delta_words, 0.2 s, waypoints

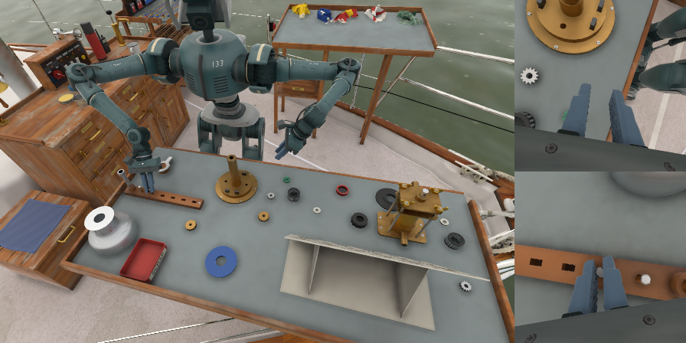R -458 787 627, 5 83 -55, -100 0 -9, 8. L 45 712 721, -56 83 6, 9 -1 100, 23. Base. Camera 1724, -4 75 66, 100 5 0

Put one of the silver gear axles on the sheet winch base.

R up 2 tipaway 0 close 8 B500500500
